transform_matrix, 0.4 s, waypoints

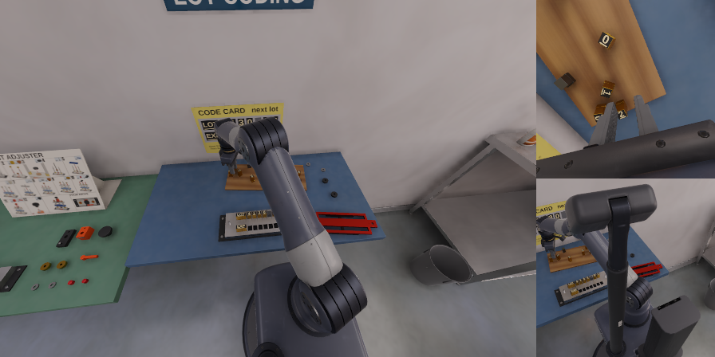R 612 247 83, -2 0 -100, -96 28 2, 27. Base. Head -6 50. Camera 18 146 713, 63 -7 -77, -11 -99 0
matrix: -0.285 -0.958 -0.016 0.612 -0.959 0.285 0.004 0.247 0.001 0.017 -1.000 0.083; gripper: 0.027
base: 0.000 0.000 0.000
head: -0.109 0.879

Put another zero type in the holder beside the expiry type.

matrix: -0.339 -0.941 -0.011 0.669 -0.941 0.339 0.006 0.253 -0.002 0.012 -1.000 0.077
